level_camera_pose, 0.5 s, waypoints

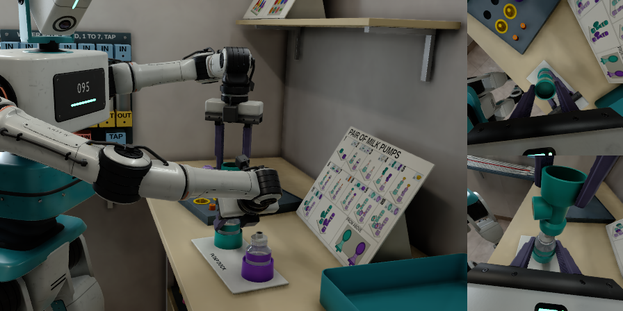R 6 465 1147, -26 62 74, 94 0 33, 53. L 8 330 1158, 0 100 0, 97 0 -25, 51. Base. Camera 529, 1 25 97, 100 -3 0
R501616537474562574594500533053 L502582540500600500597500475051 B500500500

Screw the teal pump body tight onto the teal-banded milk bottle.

R502616537474562574594500533043 L501584537499600500597500476041
